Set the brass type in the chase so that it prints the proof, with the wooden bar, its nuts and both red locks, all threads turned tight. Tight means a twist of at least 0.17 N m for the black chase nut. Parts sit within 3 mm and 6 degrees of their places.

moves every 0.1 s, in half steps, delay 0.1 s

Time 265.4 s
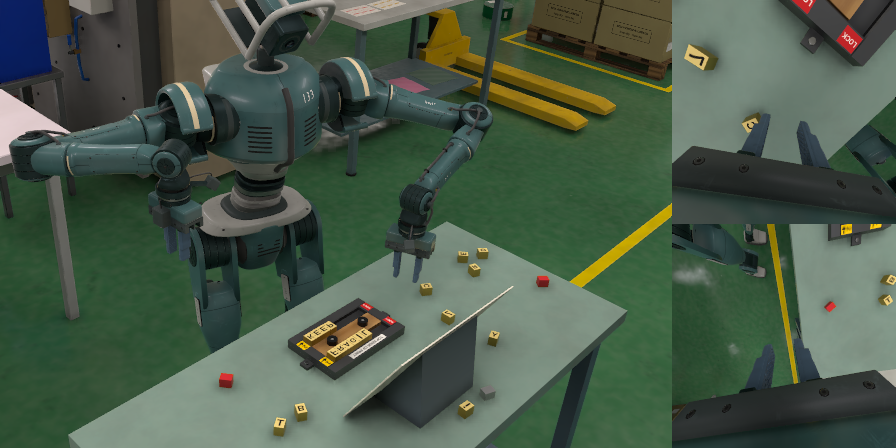C532 R435735586500600500577500436028e363692603 L564785649500600499407500537039e599706708

L594500591500478500500
L594500591500478500500
L594502591502478499500
L589502586502480499500
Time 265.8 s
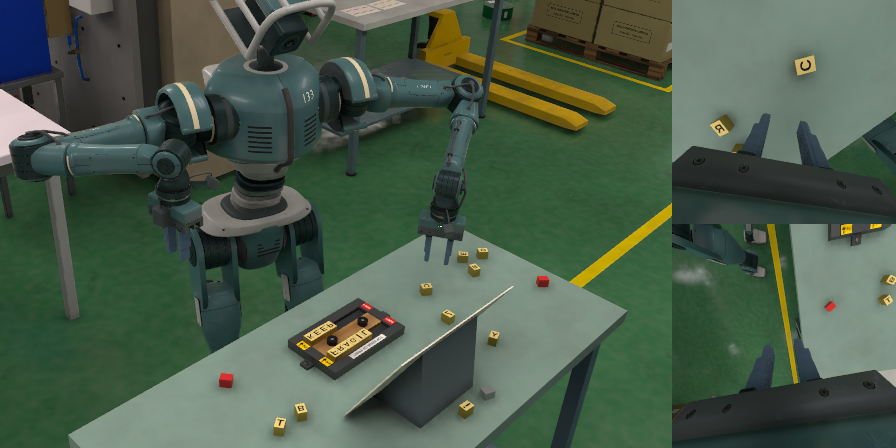C532 R434735586500600500577500436028e363692603 L585785669500600500402500521039e596699734

L580502578500482500500
L565500564500486500500
L544500541500490500500
L525500522499494498500
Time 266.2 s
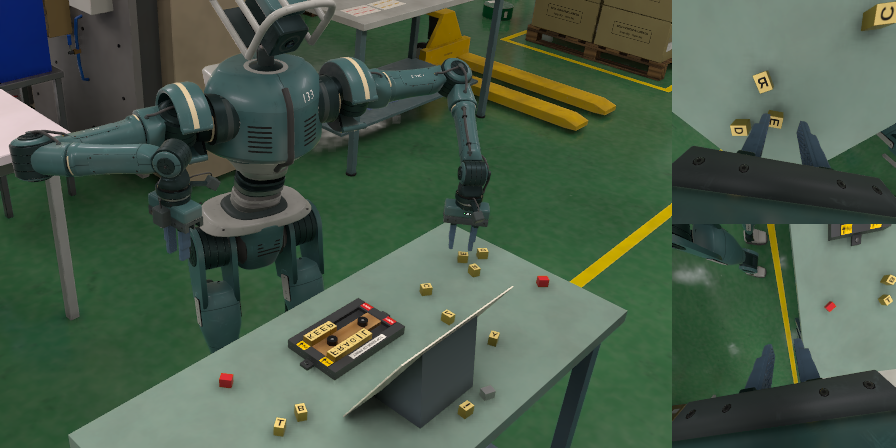C532 R434735586500600500577500436028e363692603 L601785685499600500400499509039e590693749

L512500511
L506500505502498499500
hold
L500500500500500500500
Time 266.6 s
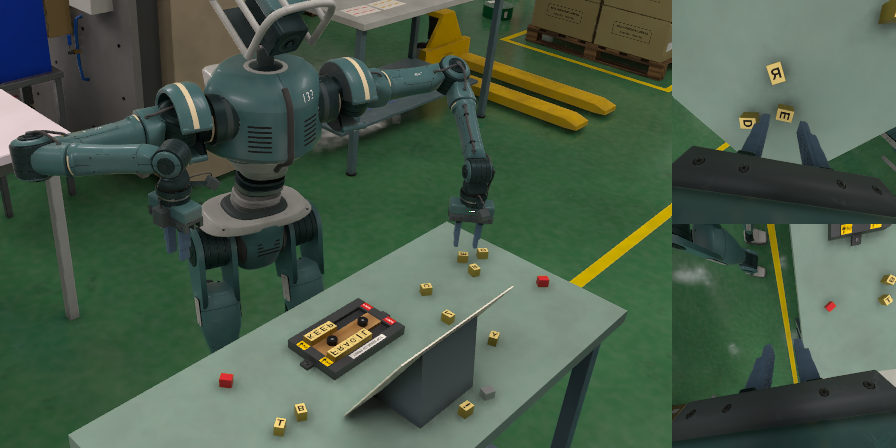C532 R434735586500600500577500436028e363692603 L603785687500600500400500506039e588692751

hold
hold
L498518499
L498534499500502500500
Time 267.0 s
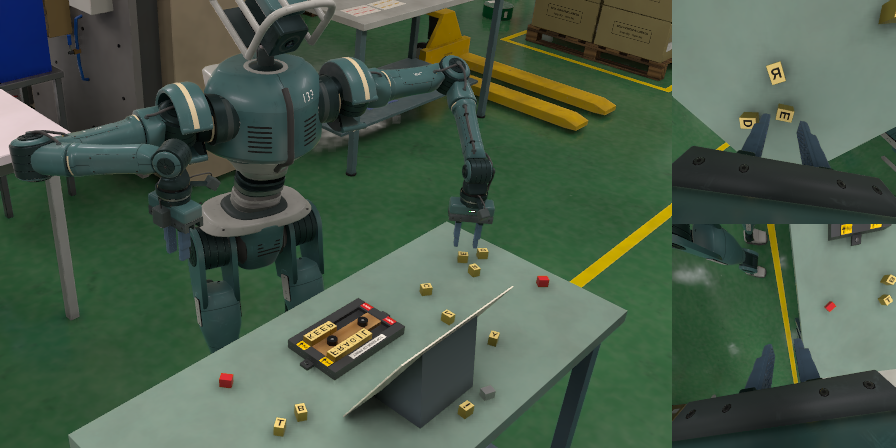C532 R434735586500600500577500436028e363692603 L603785687500600500400500507039e588692751

L498538499
L501532502500500500478
L500518500500500500500
L500506500
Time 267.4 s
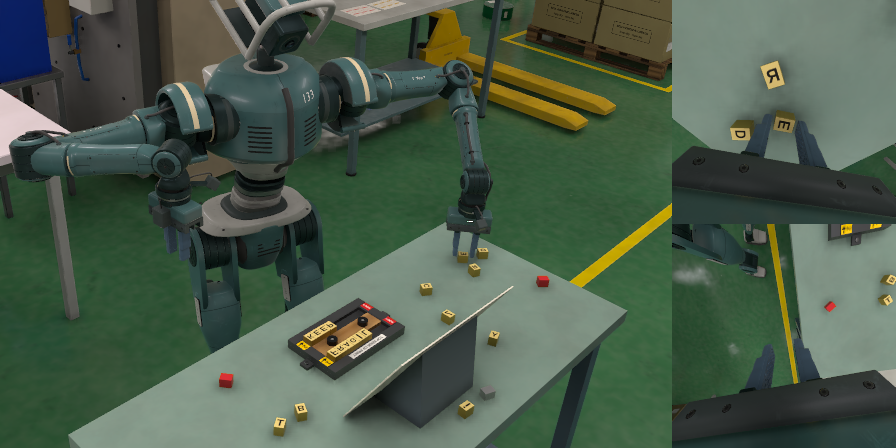C532 R435735586500600500577500436028e363692603 L603793687500600500400500507029e590694748

hold
L500498500
L500482500
L498462499
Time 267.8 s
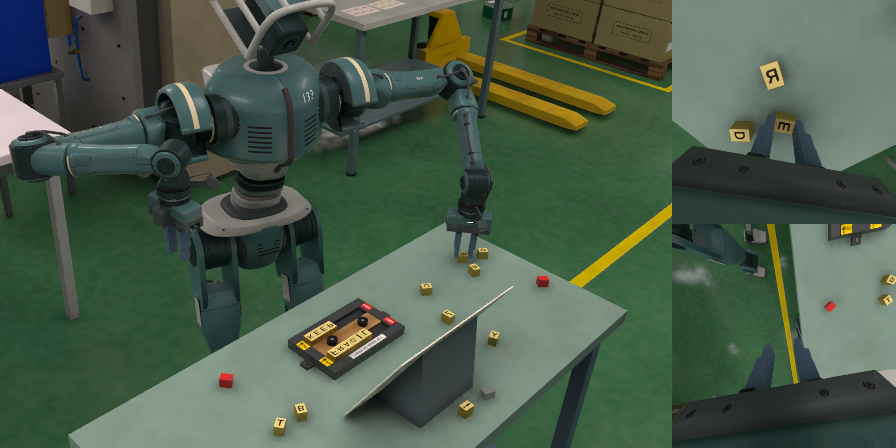C532 R435735586500600500577500436028e363692603 L603793687500600500400500508025e590694748

L493448490500502500500
L482442476500506500500
L464460448500512500500
L443484423500518500500
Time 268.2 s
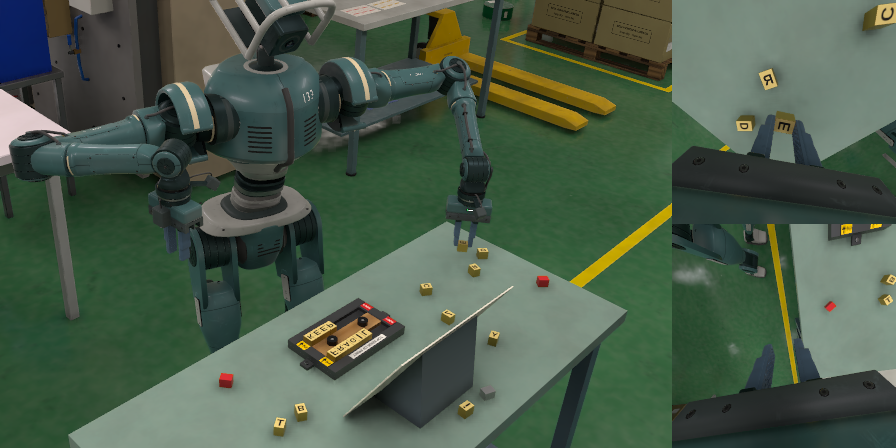C532 R434735586500600500577500436028e363692603 L600782684500600500401500510025e589692750

L431496404500522500500e539530421
L425500397500524500500e539528401
L425500395500524500500
L423500396500524500500
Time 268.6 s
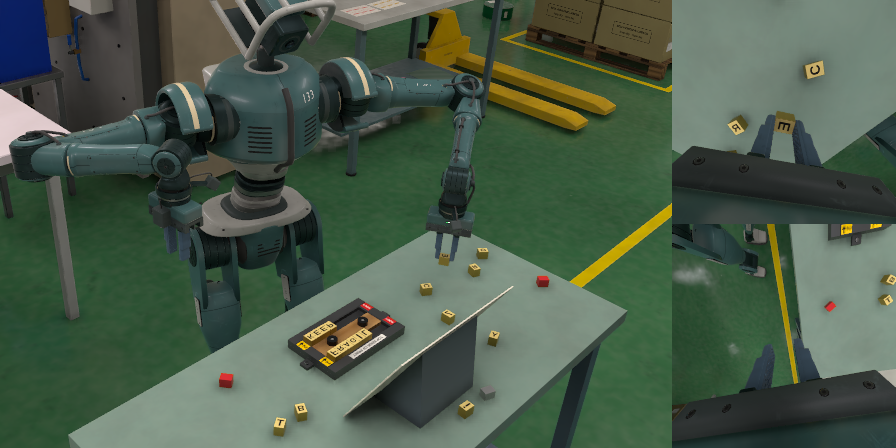C532 R435735586500600500577500436028e363692603 L584781662500600500404500528025e596698734

L423500396498524501500
L422500394498524501500
L424500393501524502500e492518371
L424498393501524502500
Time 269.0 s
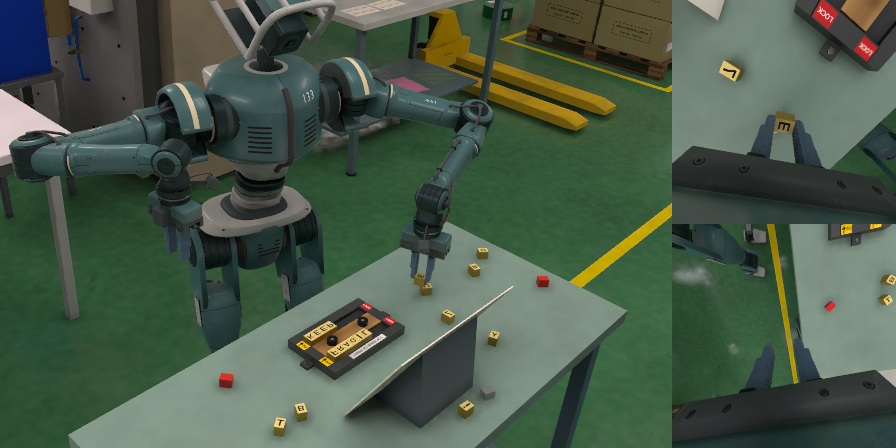C532 R435735586500600500577500436028e363692603 L567781639500600500411500545025e599704707

L422498394498524501500
L422500394498524501500
L428500400500522500500
L434500411498520501500
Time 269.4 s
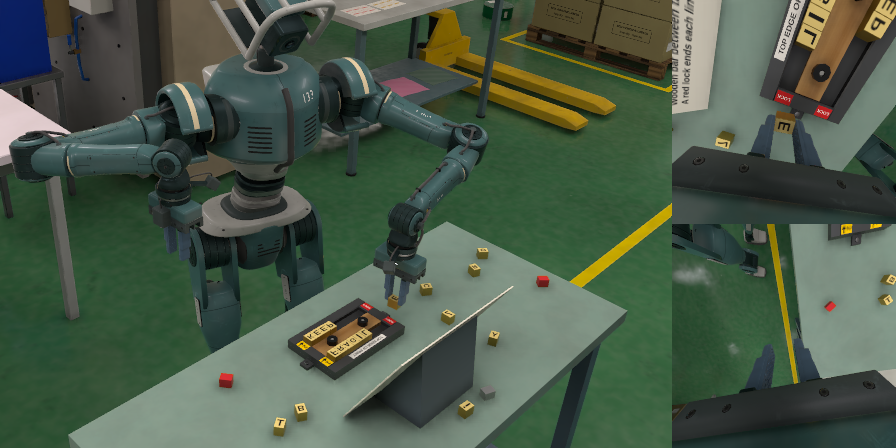C532 R435735586500600500577500436028e363692603 L551781615500600501420499560025e592708679

L448504432498516501500e454504430
L465510452498512501500
L484518475
L496524493
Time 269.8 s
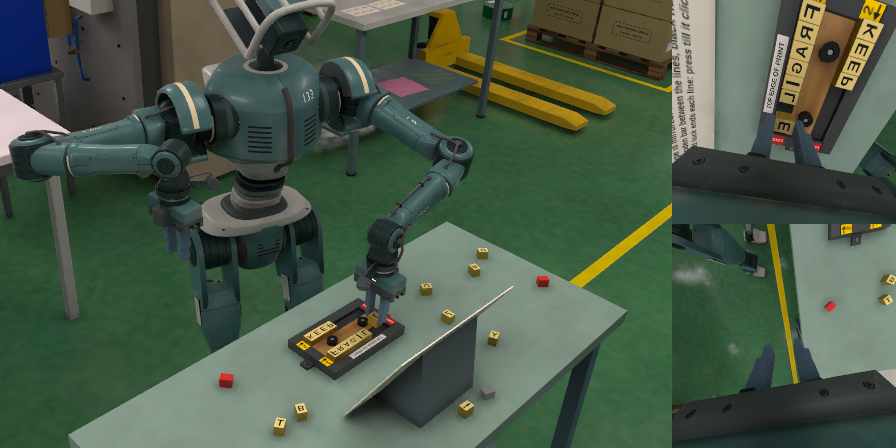C532 R434735586500600500577500436028e363692603 L540783601500600500427500569025e582710663

L500518500
L500510500
hold
hold
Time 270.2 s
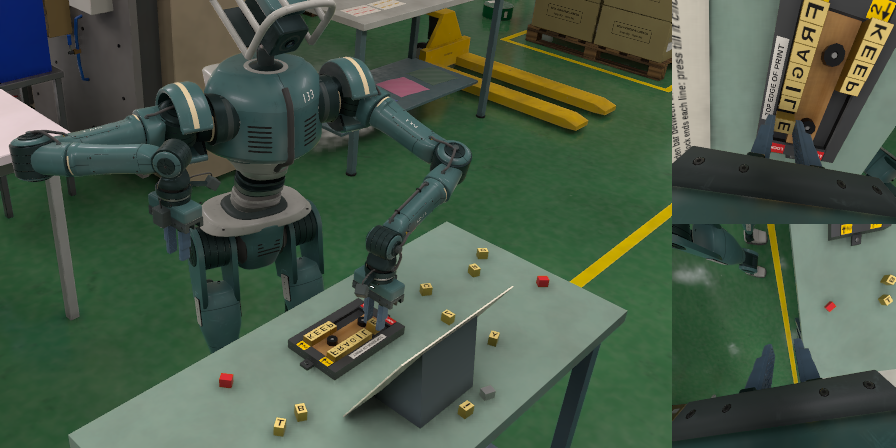C532 R435735586500600500577500436028e363692603 L540786601500600500427500569025e581712662

hold
L500500500
L499502498499500498500
L499504496
L499504498
L500506500
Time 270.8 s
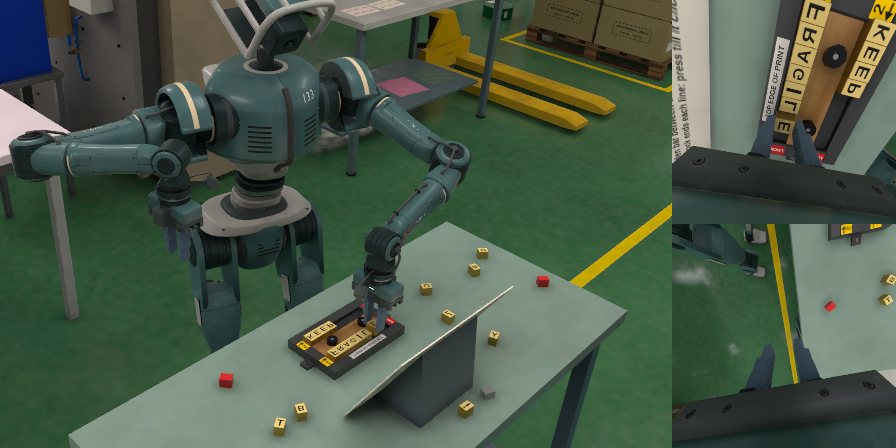C532 R434735586500600500577500436028e363692603 L540787601500600500427501569025e580712662

L498508499
L497508497
L497510497
L499510496
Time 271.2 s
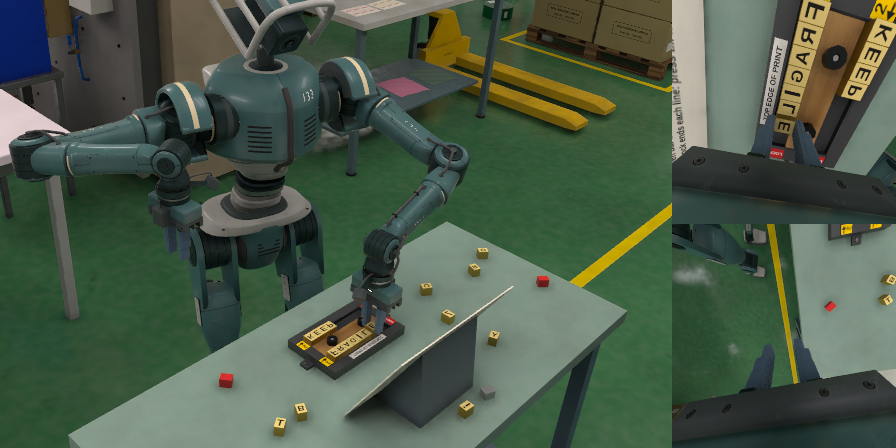C532 R434735586500600500577500436028e363692603 L539788600500600500427500569025e580713661

L499508496
L499506496
L499506498
L499506498
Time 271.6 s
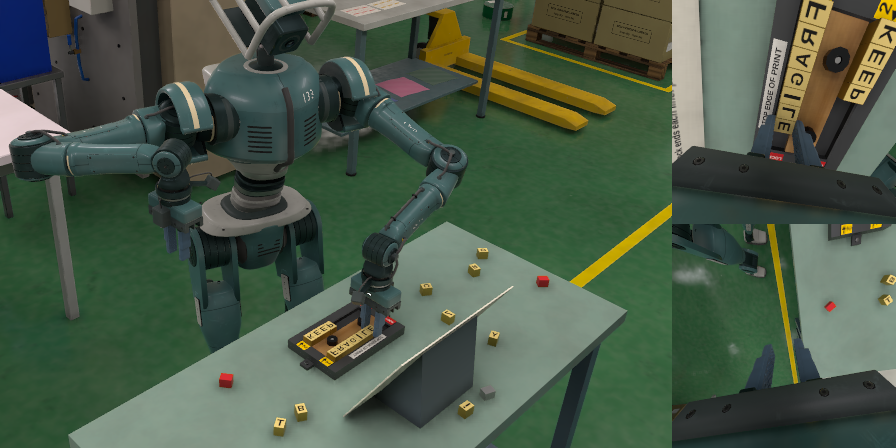C532 R434735586500600500577500436028e363692603 L539790600500600500427500569025e579714661

hold
L499500498500500500500
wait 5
L499500498500500500510
L499500498500500500503
L499498498
L499482498
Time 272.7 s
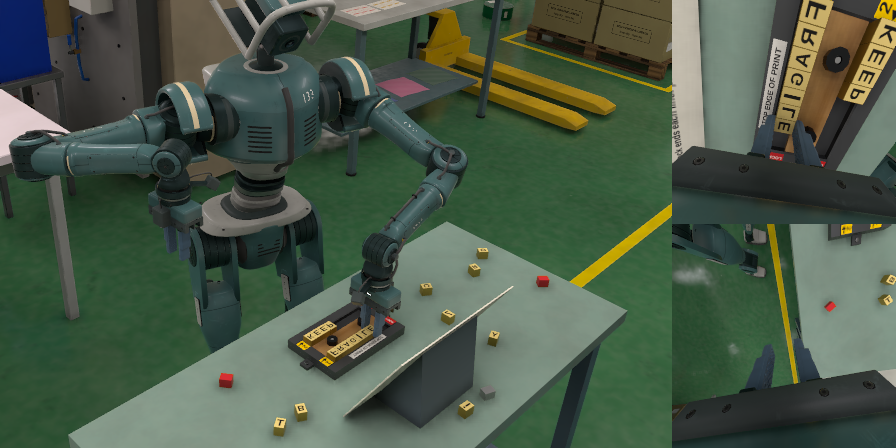C532 R434735586500600500577500436028e363692603 L539790600500600500427500569025e579714661

L499464498
L500460500
L501466502
L500480500
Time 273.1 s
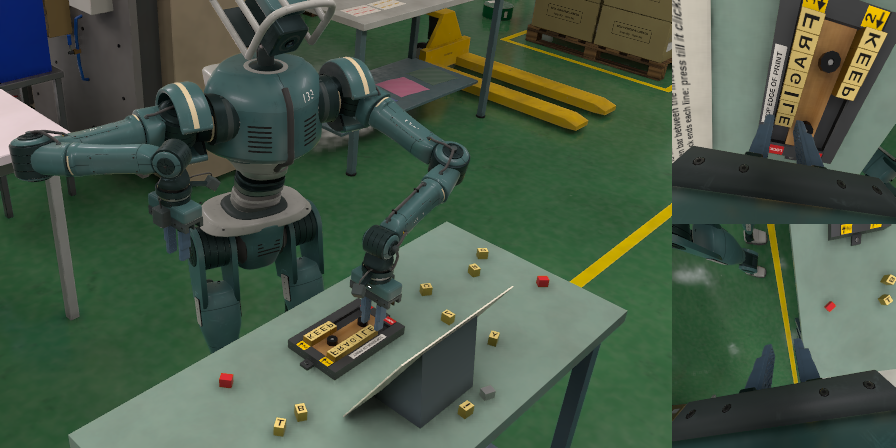C532 R434735586500600500577500436028e363692603 L539784600500600500427500569028e580712661

hold
hold
hold
B500500495
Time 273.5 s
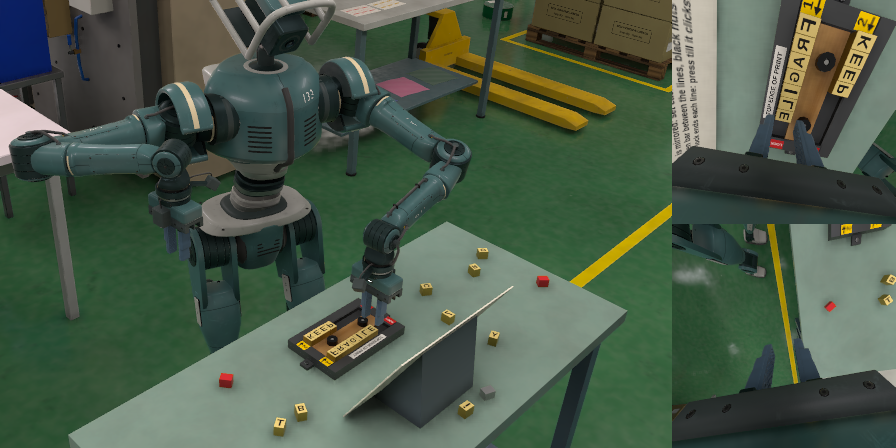C532 R434735586500600500577500436028e363692603 L539781600500600500427500569028e580711661

B500501487
B500502478
B501503469
B501504460
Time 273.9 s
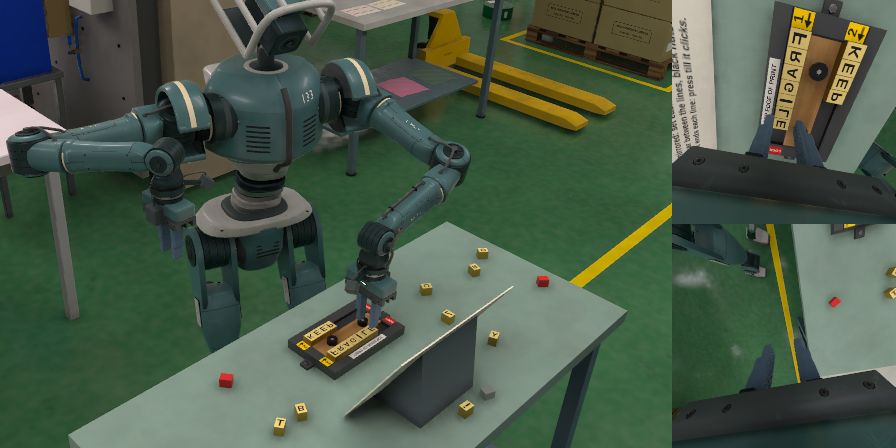C532 R430735588500600500573500432028e360692607 L535781597500600500431500572028e579711657

B501505452
B501505445
B502505439
B502506433
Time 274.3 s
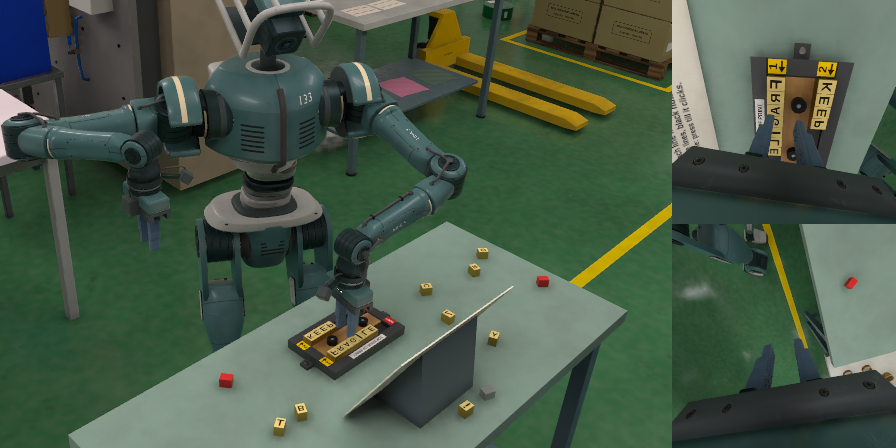C532 R417735595500600500562500422028e351692624 L522781588500600500443500582028e575711642

B502507429
B501507425
B502507422
B502507421
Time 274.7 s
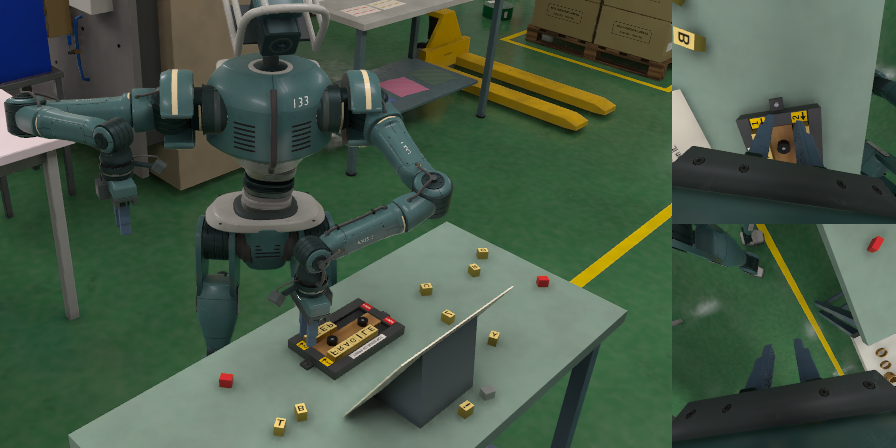C532 R400735610500600500543500410028e343692652 L500782579500600500463500593028e565711620

B502507421
B502507421
B502507423
B502506425
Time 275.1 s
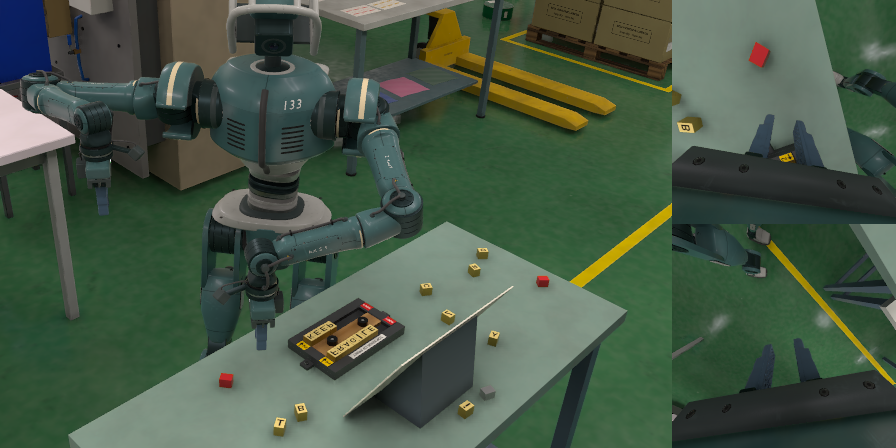C532 R385735629500600500520500402028e340692684 L475781575500600500486500599028e548711599

B502506429
B501506434
B501505440
B501505447
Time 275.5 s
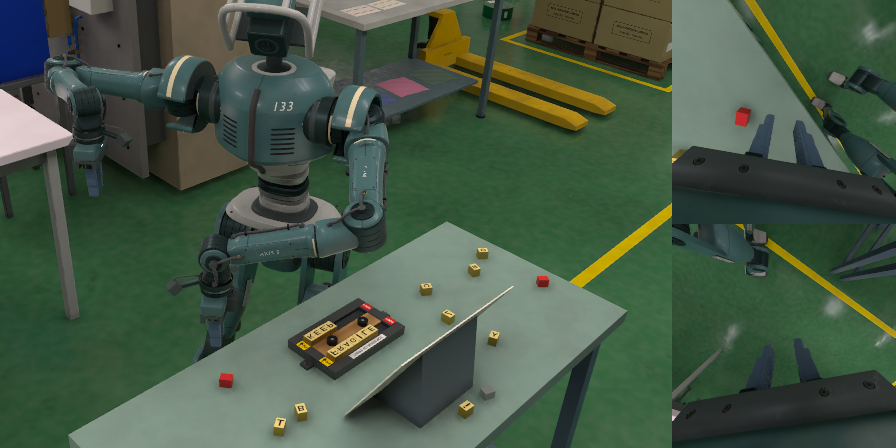C532 R377735649500600500498500400028e345692713 L453782577500600500508500600028e529711584

B501504453
B501504461
B501503470
B500502479
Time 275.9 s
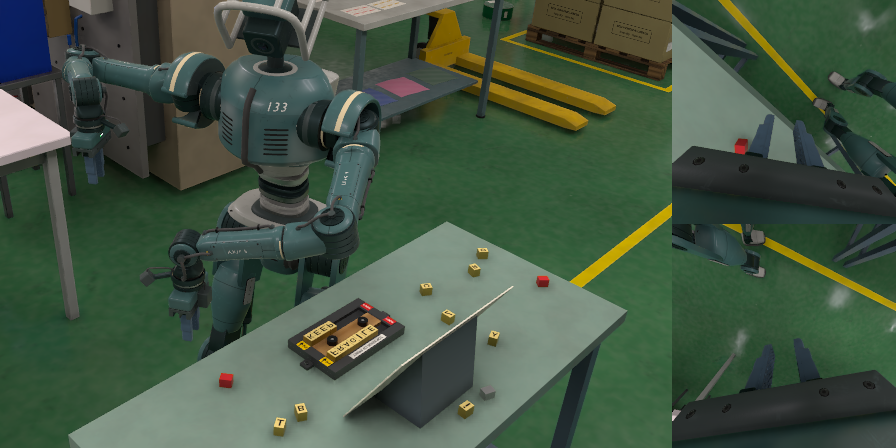C532 R374735662500600500485500401028e351692731 L440781580500600500521500598028e514711577

B500501488
hold
hold
L517492495500502500511 B500500500
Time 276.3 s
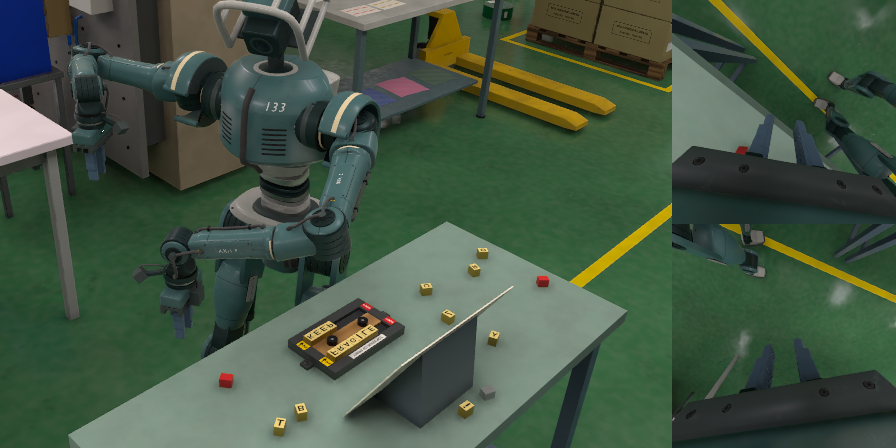C532 R373735665500600500482500402028e354692736 L437781581500600500524500597028e510711575

L538482488501504502500
L569468479503506503500
L596456471503508503500
L611448467503510503500
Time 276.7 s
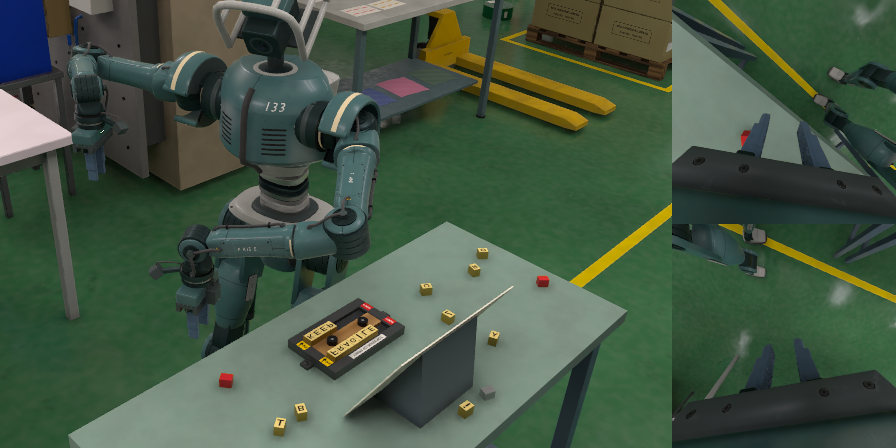C532 R373735665500600500482500402028e354692736 L448776578499600501528499596039e520708573

L617446465505510503500e624458509
L619446464505510503500
L619444464503510503500
L619444464503510503500
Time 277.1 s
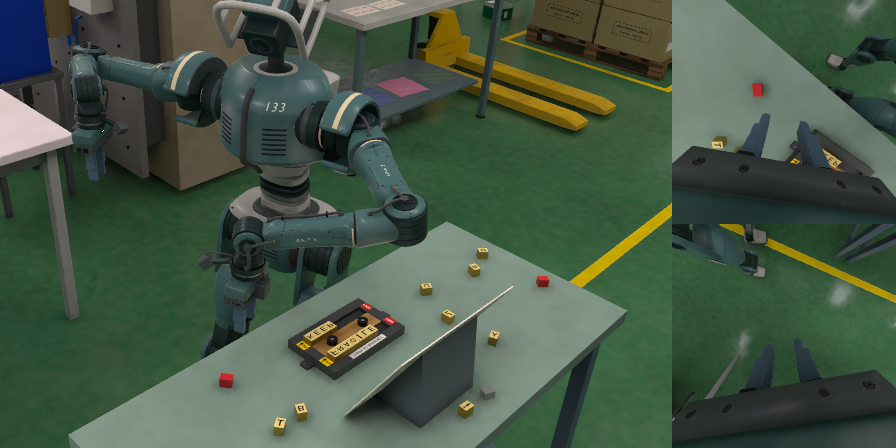C532 R373735665500600500482500402028e354692736 L474764570496600504535498594039e547700575

L619446464503510503500
L617446465503512503500
L617446465505512503500
L617446465503510503500
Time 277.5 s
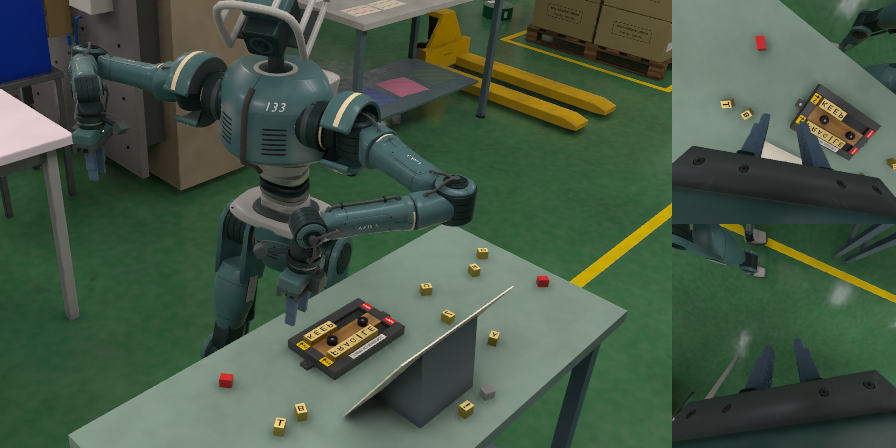C532 R373735665500600500482500402028e354692736 L500752562493600507543497590039e571695587

L617446465503510503500
L619446464503510503500
L618448462503510503500
L621454466503512503500
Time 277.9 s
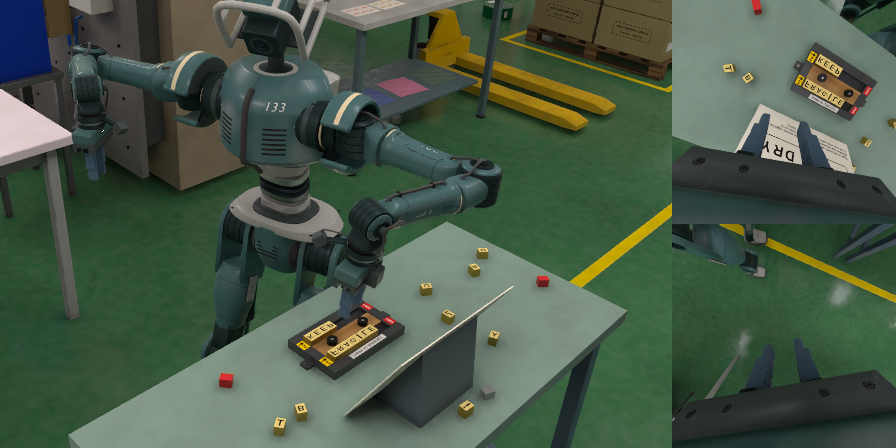C532 R373735665500600500482500402028e354692736 L527740555490599510549496587039e585692600

L624464469503512503500
L630480473502510506500
L633494477502510506500
L634504479501512504500
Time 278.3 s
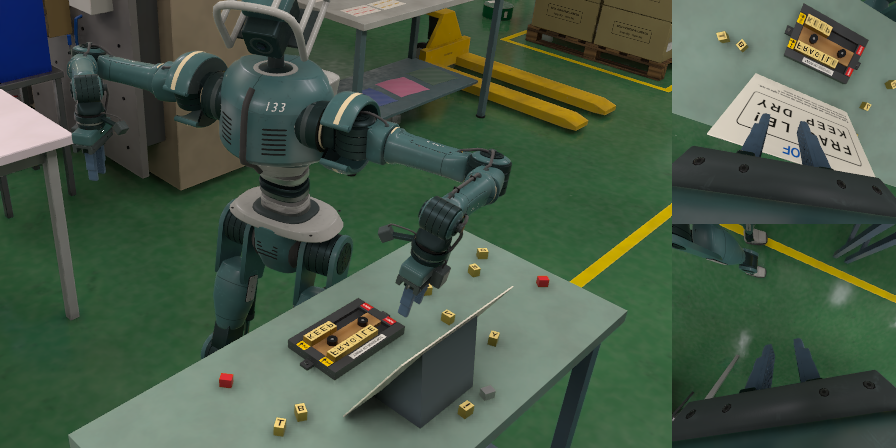C532 R373735665500600500482500402028e354692736 L555733548487598513556497582039e591691609

L630514480501512502500
L614532482503510503500
L594556486503510503500
L560592490501512504500
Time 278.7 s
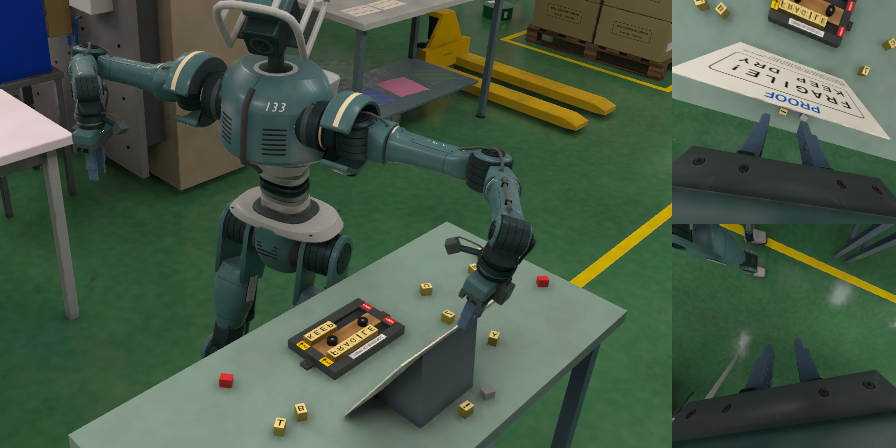C532 R373735665500600500482500402028e354692736 L582738545484597517563497578039e592691611

L527620494501512504500
L507632496501510504500
L499634498501510504500
L500624500501510504500
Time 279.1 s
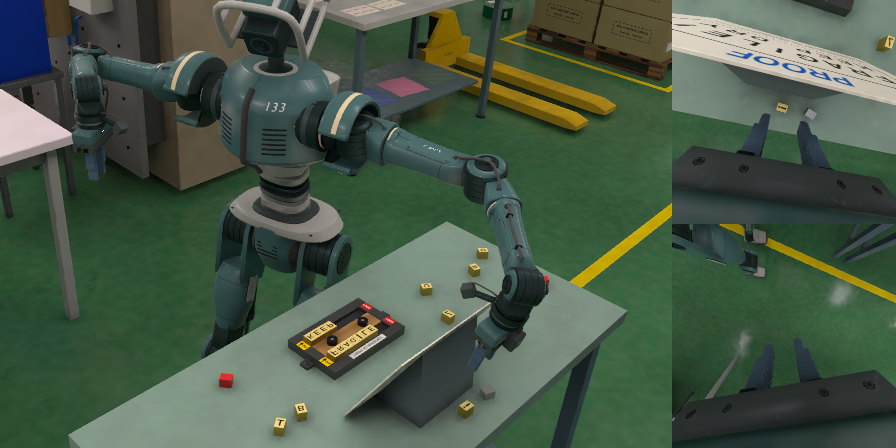C532 R373735665500600500482500402028e354692736 L588764544482596520570499572039e590693607

L500606500501508504500e470526461
L498572501e475516472
L499540498498502501500
L501522502
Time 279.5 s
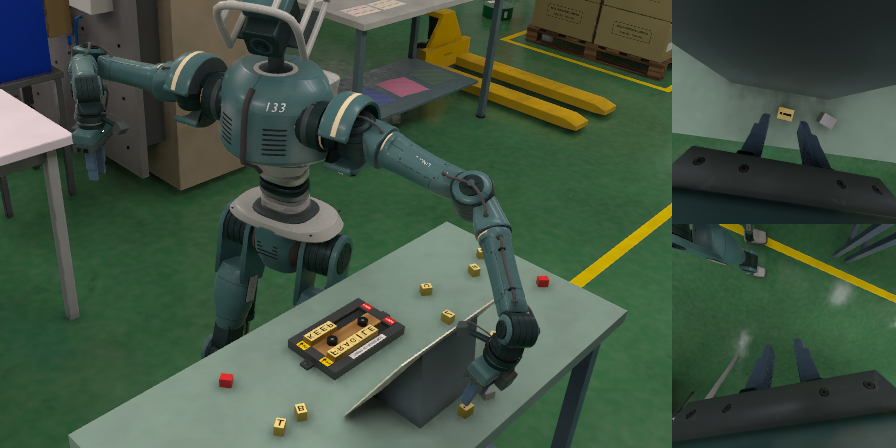C532 R373735665500600500482500402028e354692736 L587784544480596522573500568039e583698599

L500510500
hold
hold
hold
L496516507500504500500
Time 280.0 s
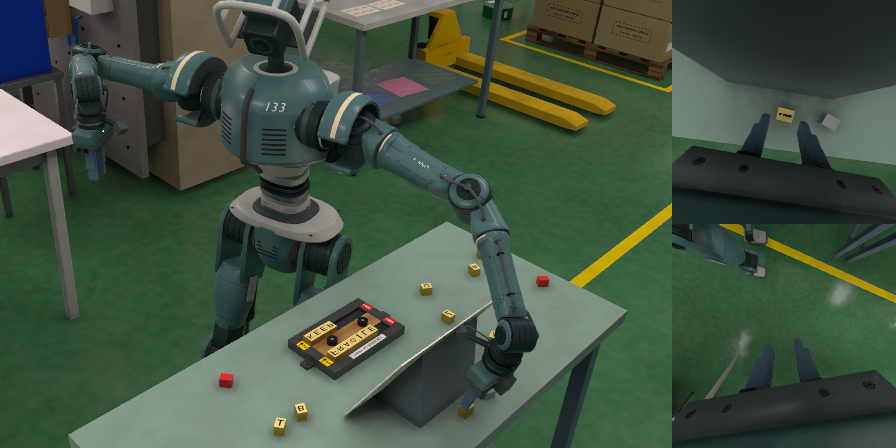C532 R373735665500600500482500402028e354692736 L588786544480596521573500568039e582700598

L491532513500508500500
L489536514
L490532509500502500477
L495520506
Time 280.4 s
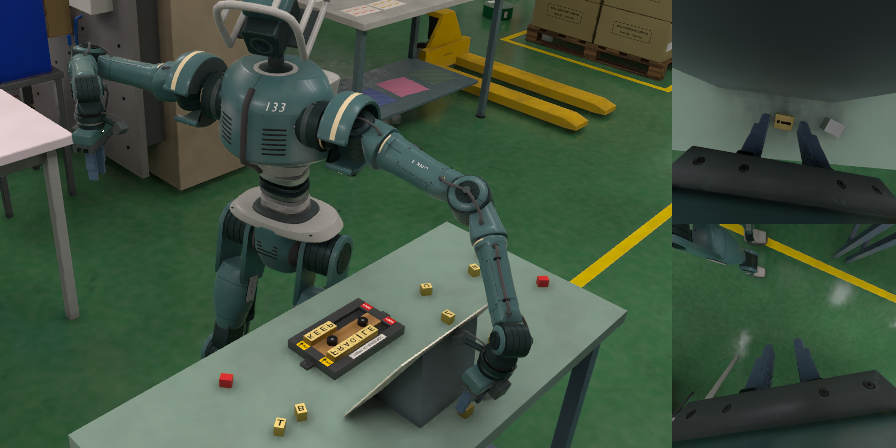C532 R373735665500600500482500402028e354692736 L586791546481596522576500565039e582701598

hold
hold
L502496499
L500482500
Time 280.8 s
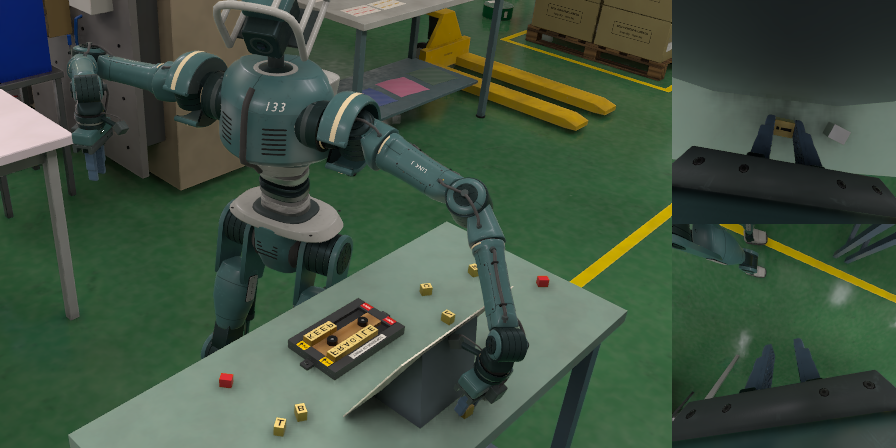C532 R373735665500600500482500402028e354692736 L585794547481596522576500565025e581702597

L500460500
L503428497500504500500
L507398494498510501500
L513384488496520499500
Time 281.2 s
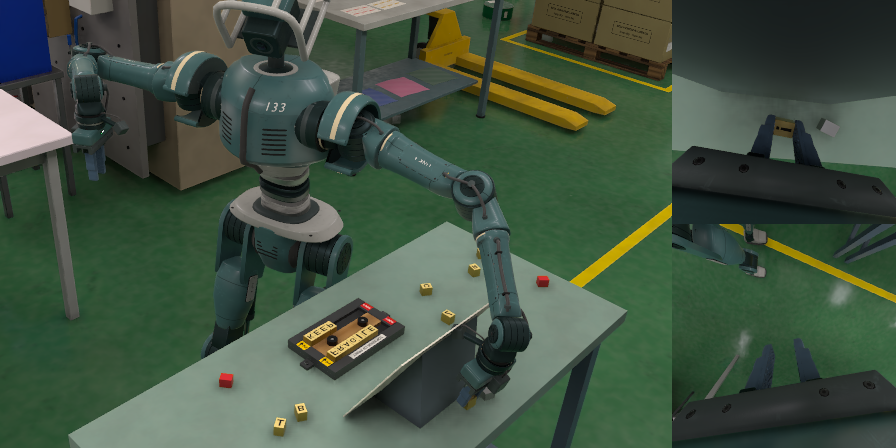C532 R373735665500600500482500402028e354692736 L586785546482596522577500564025e585698601

L518378482496530499500
L521376479496534499500
L521376479496534499500
L514382485498534499500
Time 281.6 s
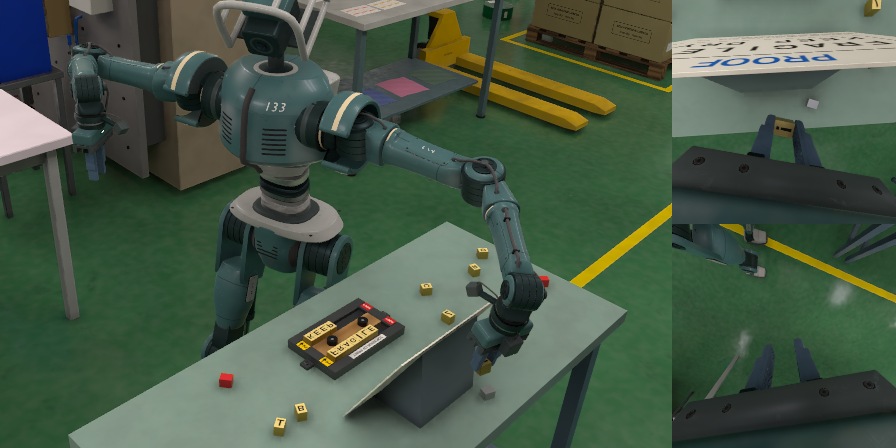C532 R373735665500600500482500402028e354692736 L589758543486597522588502548025e588693605

L503392497497534497500
L484414522497536497500
L462438549499536498500
L443466574500534500500
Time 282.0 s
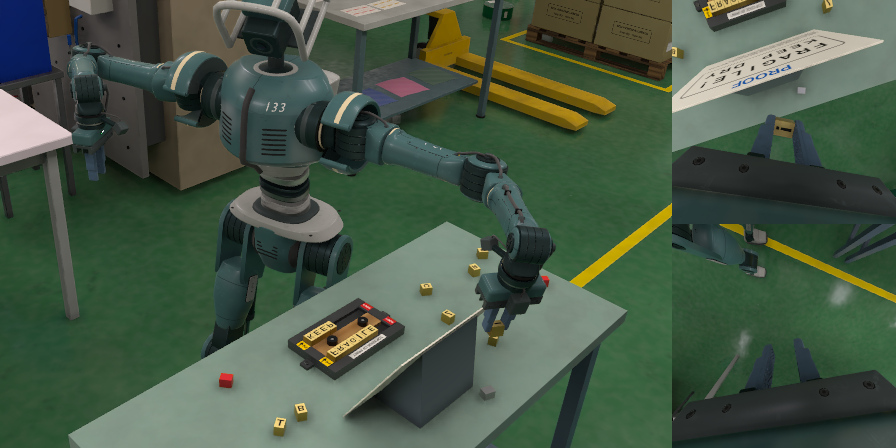C532 R373735665500600500482500402028e354692736 L590735543494597521597501523025e589691606

Re501500502 L428486588500532500500e535510569
L421498597502534499500e530514566
L419506598502536499500
L424530596504536499500
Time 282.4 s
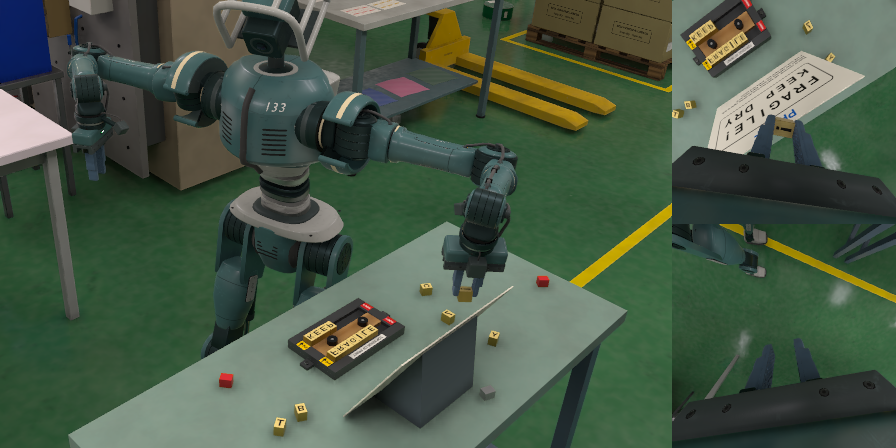C532 R373735665500600500482500402028e354692736 L576730561501598521600499497025e596692620

L431556590504536501500
L441578580504534501500
L450594571504534501500
L453604566504534501500
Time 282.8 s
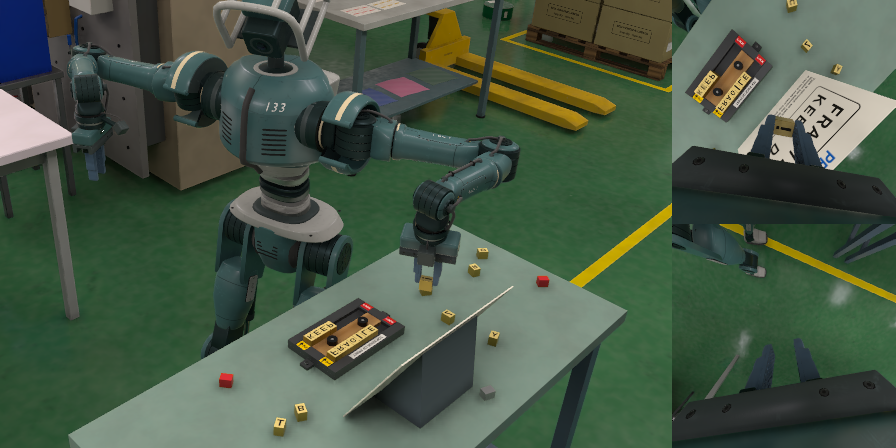C532 R373735665500600500482500402028e354692736 L561741580509597521596498470025e600692630

L454604564504532501500
L454602564506532500500
L458598561506532498500
L462590555504528499500
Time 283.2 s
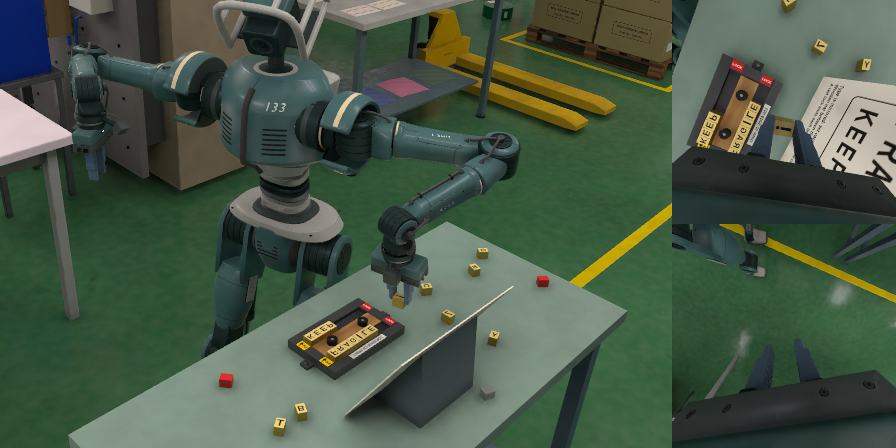C532 R373735665500600500482500402028e354692736 L551764594515596522585499447025e599690628

L468576547504524501500
L478554532504516501500
L490532516
L497516505500502500500
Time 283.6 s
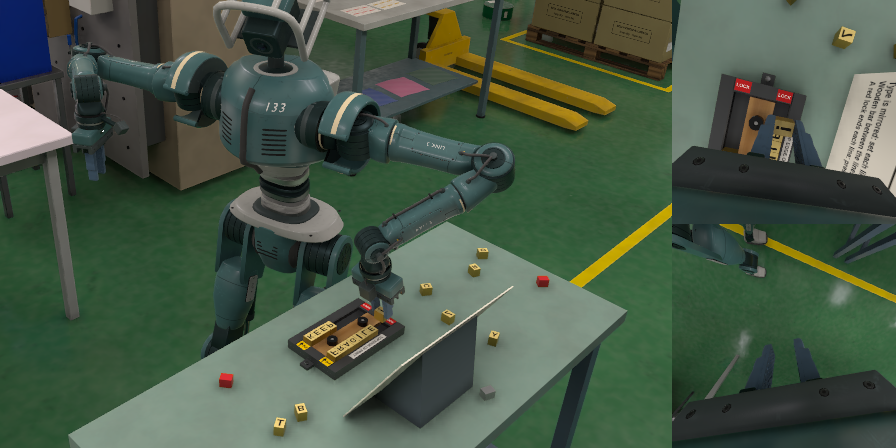C532 R373735665500600500482500402028e354692736 L544781605520596521573500432025e595692617

L499508502
hold
L500500500
hold
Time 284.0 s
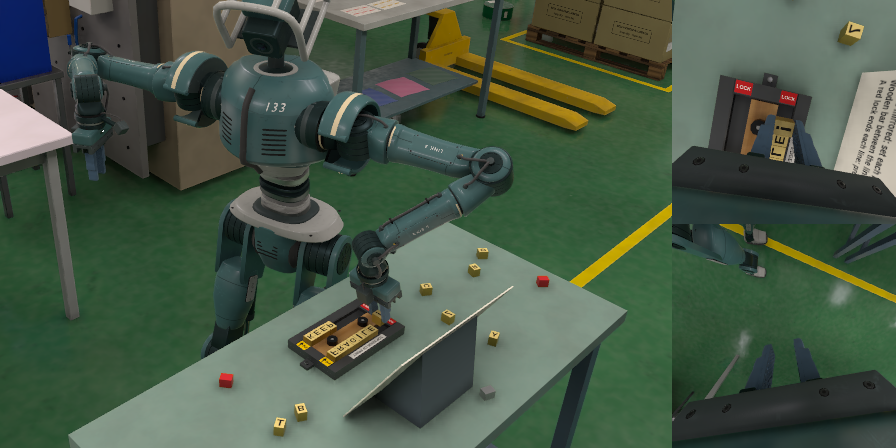C532 R373735665500600500482500402028e354692736 L544783606520596521573500431025e594692615

hold
L500502500
L501506498
L501510498
L500510500500502500500
L500510500
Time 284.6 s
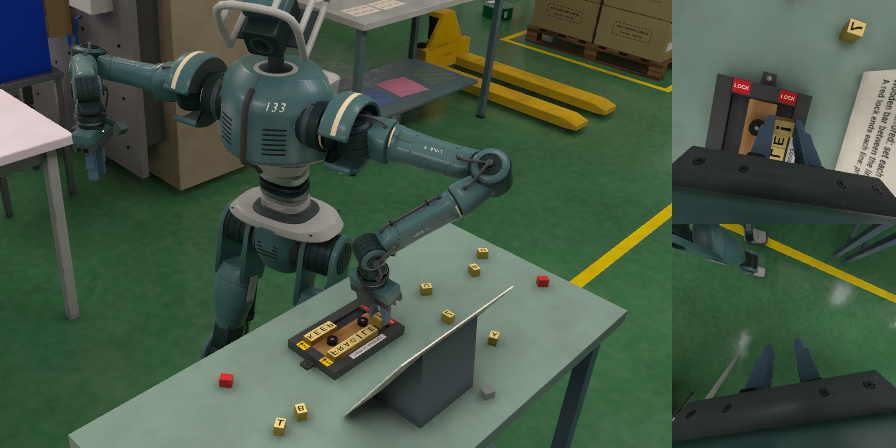C532 R373735665500600500482500402028e354692736 L544785605520596521573500431025e594693614

L500510500
L500510500
L499510498
L499510498
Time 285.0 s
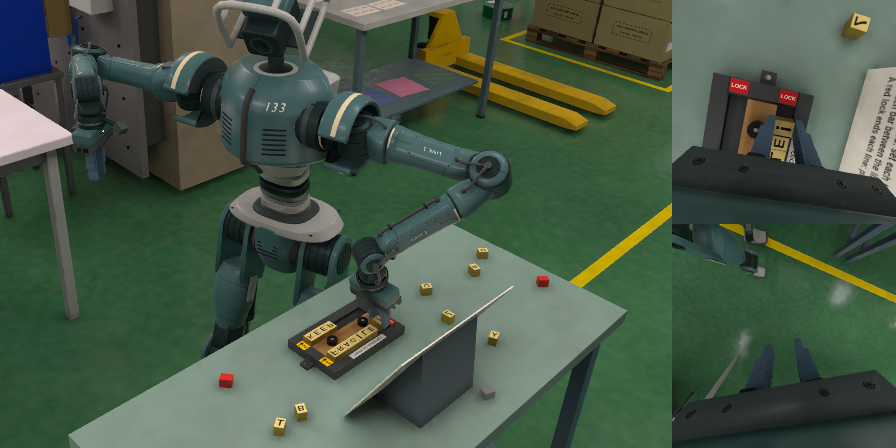C532 R373735665500600500482500402028e354692736 L544787605520596521572500431025e593693613

L498508499
L495508497
L495508497
L497508497
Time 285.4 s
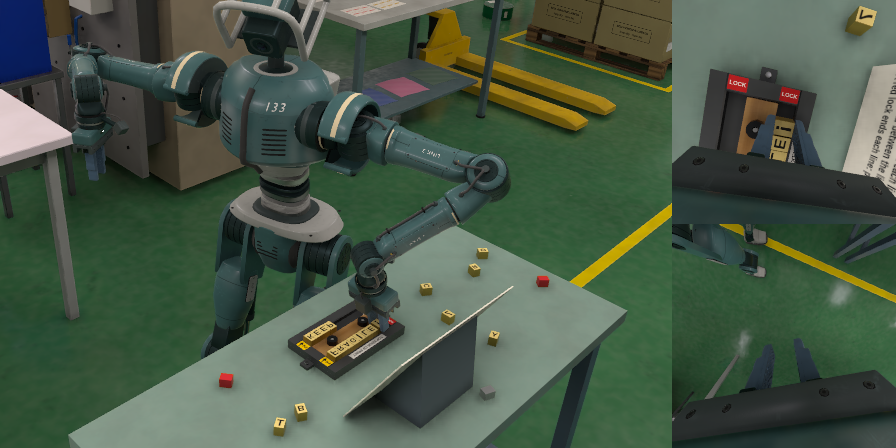C532 R373735665500600500482500402028e354692736 L543789605520596521572500431025e592694611

L498506499
L498506499
hold
L500500500
hold
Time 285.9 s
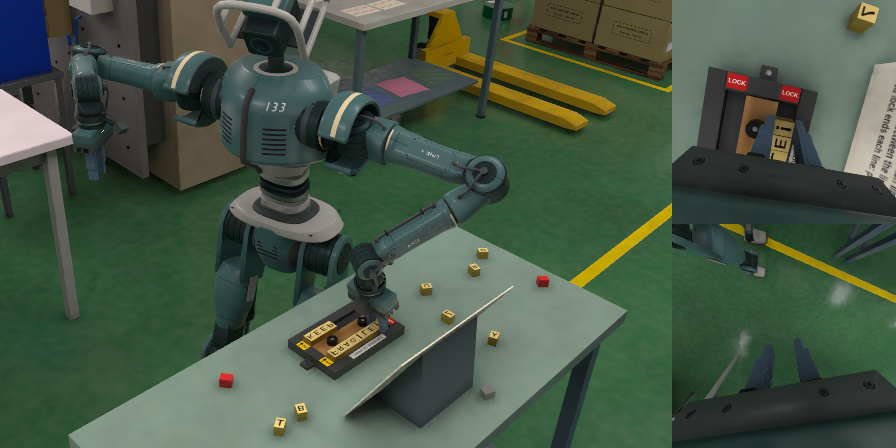C532 R373735665500600500482500402028e354692736 L543790604521595521572500431025e591695610

L500500500
hold
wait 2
L500500500500500500510
L500500500500500500503
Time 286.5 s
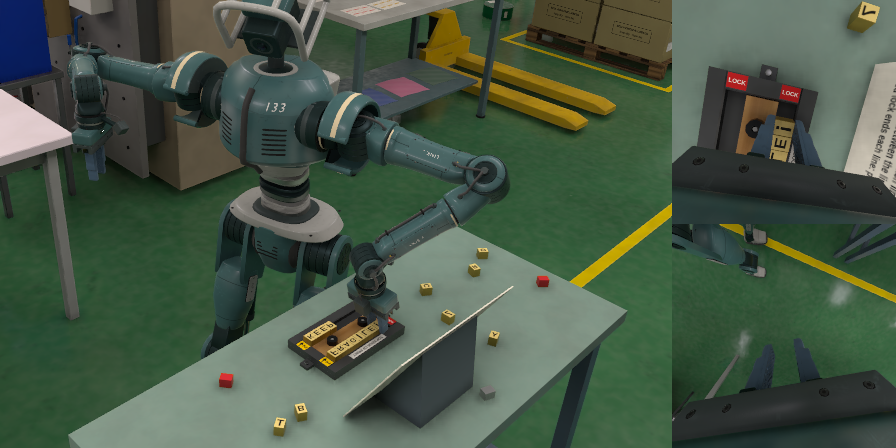C532 R373735665500600500482500402028e354692736 L543790604520596521572500431025e591694610

L500494500500500500512
L499476502500498500500
L507454494498490501500
L518426484495470504500
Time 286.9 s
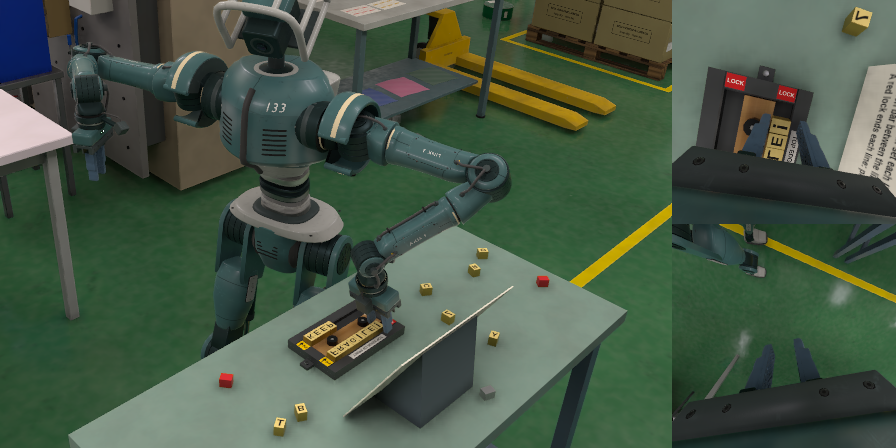C532 R373735665500600500482500402028e354692736 L544787604521596521573499432039e592694611

L541410469490452503500
L552400459490440503500
L557396454492432502500e524490595
L559396453496430501500e517504576
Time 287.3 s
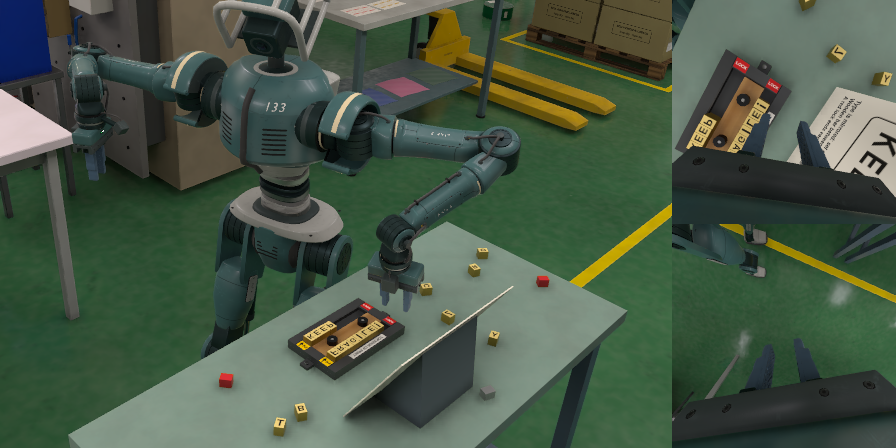C532 R373735665500600500482500402028e354692736 L553767597510597520593498464039e600688630

L560396455499430502500e507506550
L561396452499430502500e502502529
L565402447501434502500e499502504
Re500496500 L573418438502444501500e497490484
